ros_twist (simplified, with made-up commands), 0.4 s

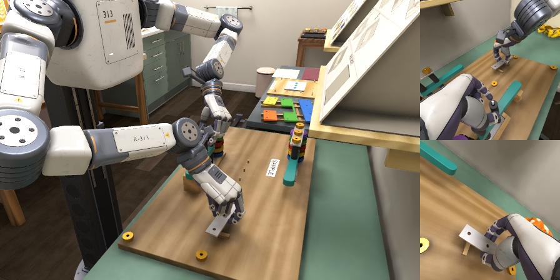R 510 -201 62, 0 0 -100, 99 -12 0, 27, tips 14 25 124, 23 66 125, 6 66 126, -10 42 56, -22 42 51. L 377 17 137, -22 -39 -89, -86 50 -1, 15, tips 15 -26 125, 15 -68 125, 6 -43 74, -10 -41 66, -21 -39 60. Base. Camera 687 -747 567, -32 83 -46, 93 36 -1

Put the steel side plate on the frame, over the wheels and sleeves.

right_twist: {linear: {x: -0.051, y: 0.100, z: 0.096}, angular: {x: 0.00, y: 0.00, z: 0.06}}
right_gripper: {position: 0.012}
right_thumb: {thumb_x: 0.000, thumb_y: 0.000, thumb_z: 0.000}
right_index: {index_x: 0.000, index_y: 0.000, index_z: 0.000}
right_middle: {middle_x: 0.000, middle_y: 0.000, middle_z: 0.000}
right_ring: {ring_x: 0.000, ring_y: 0.000, ring_z: 0.000}
right_little: {little_x: 0.000, little_y: 0.000, little_z: 0.000}
left_twist: {linear: {x: -0.004, y: 0.052, z: 0.098}, angular: {x: 0.00, y: 0.00, z: 0.00}}
left_gripper: {position: 0.015}
left_thumb: {thumb_x: 0.000, thumb_y: 0.000, thumb_z: 0.000}
left_index: {index_x: 0.000, index_y: 0.000, index_z: 0.000}
left_middle: {middle_x: 0.000, middle_y: 0.000, middle_z: 0.000}
left_ring: {ring_x: 0.000, ring_y: 0.000, ring_z: 0.000}
left_little: {little_x: 0.000, little_y: 0.000, little_z: 0.000}
cmd_vel: {linear: {x: 0.000, y: 0.000}, angular: {z: 0.000}}
